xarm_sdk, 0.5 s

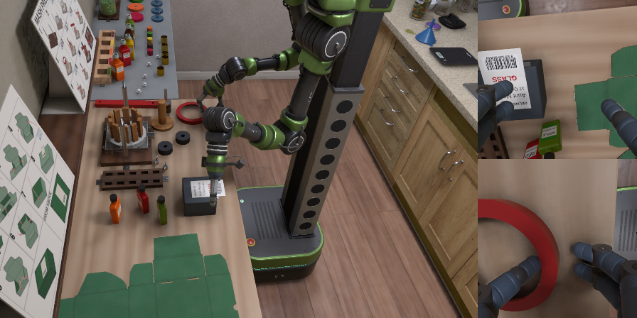R 353 -165 23, 16 0 -99, -99 1 -16, 32, tips 0 -26 146, 12 24 147, -12 24 146. L 406 434 177, 0 0 -100, 18 98 0, 90, tips 0 54 146, 12 -53 147, -12 -52 146. Base. Camera 555 1306 1170, -17 -70 -69, -98 16 9
right.set_servo_cartesian([353.1, -164.8, 23.4, -170.8, 0.2, -90.4])
right.set_gripper_position(217)
right.move_thumb(0.0, -25.5, 145.8)
right.move_index(11.5, 23.8, 146.5)
right.move_middle(-11.5, 23.6, 146.3)
left.set_servo_cartesian([406.3, 434.3, 176.7, 180.0, 0.1, 169.8])
left.set_gripper_position(604)
left.move_thumb(0.0, 54.2, 145.6)
left.move_index(11.5, -52.6, 146.9)
left.move_middle(-11.5, -52.5, 146.5)
base.move(0.0, 0.0, 0.0)

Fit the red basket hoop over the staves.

right.set_servo_cartesian([359.8, -163.1, 21.9, -170.9, 0.1, -89.9])
right.set_gripper_position(112)
right.move_thumb(0.0, -15.5, 145.8)
right.move_index(11.5, 15.8, 146.6)
right.move_middle(-11.5, 17.2, 146.3)
left.set_servo_cartesian([406.6, 434.4, 176.5, 180.0, 0.1, 169.8])
left.set_gripper_position(609)
left.move_thumb(0.0, 54.5, 145.5)
left.move_index(11.5, -52.4, 146.7)
left.move_middle(-11.5, -53.5, 146.2)
